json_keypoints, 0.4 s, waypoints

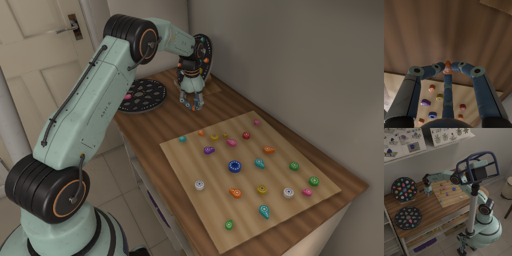R 514 322 64, 0 0 -100, 92 -39 0, 15, tips 0 -15 146, 13 8 146, -14 8 145. Base. Camera 67 -451 721, 37 66 -66, 85 -52 -5
{"arm": {"points": [513.9, 322.1, 183.8, 497.4, 328.4, 63.8, 529.9, 314.7, 63.8], "thumb": [0.0, -15.1, 146.0], "index": [13.0, 7.6, 146.0], "middle": [-14.3, 8.5, 145.4]}, "base": [0.0, 0.0, 0.000]}

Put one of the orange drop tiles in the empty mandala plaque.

{"arm": {"points": [465.1, 433.8, 183.8, 455.2, 435.3, 63.8, 474.9, 431.8, 63.8], "thumb": [0.0, -0.6, 138.4], "index": [-4.5, -3.8, 134.5], "middle": [1.6, -1.4, 135.6]}, "base": [0.6, -0.6, 0.000]}
